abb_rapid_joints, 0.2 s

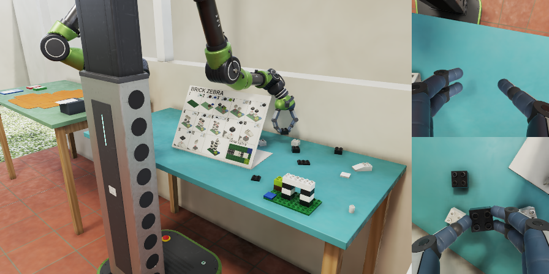R joints -3 13 68 -41 -67 -124, 546 -286 82, -17 -16 -97, -68 73 0, 25, tips 0 -19 144, 12 22 146, -12 23 146. L joints -21 -50 127 -36 -96 -62, 132 270 137, -1 0 -100, -8 100 0, 50, tips 0 34 145, 12 -33 146, -12 -33 146. Torso joints 762. Base. Camera -718 -1000 581, 68 65 -35, 68 -73 -2
T_ROB_R: MoveAbsJ [-2.8,13.3,68.1,-41.1,-67.2,-123.7], vmax, fine, tool0;
T_ROB_R: g_MoveTo 24.9;
T_ROB_R: Set_thumb [0.0,-19.5,144.3];
T_ROB_R: Set_index [11.5,22.5,146.3];
T_ROB_R: Set_middle [-11.5,22.6,146.5];
T_ROB_L: MoveAbsJ [-20.8,-50.1,127.0,-35.7,-95.7,-62.5], vmax, fine, tool0;
T_ROB_L: g_MoveTo 49.6;
T_ROB_L: Set_thumb [0.0,33.9,145.3];
T_ROB_L: Set_index [11.5,-32.7,146.4];
T_ROB_L: Set_middle [-11.5,-32.7,146.4];
Set_torso [762.2];
Set_base [0.0,0.0,0.0];

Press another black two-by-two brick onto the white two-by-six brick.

T_ROB_R: MoveAbsJ [2.6,7.0,81.4,-39.4,-72.8,-129.3], vmax, fine, tool0;
T_ROB_R: g_MoveTo 10.2;
T_ROB_R: Set_thumb [0.0,9.8,129.4];
T_ROB_R: Set_index [11.5,-2.9,136.4];
T_ROB_R: Set_middle [-11.5,-3.3,135.6];
T_ROB_L: g_MoveTo 49.7;
T_ROB_L: Set_thumb [0.0,34.2,145.4];
T_ROB_L: Set_index [11.5,-32.6,146.5];
T_ROB_L: Set_middle [-11.5,-32.6,146.5];
Set_base [0.0,0.1,0.0];
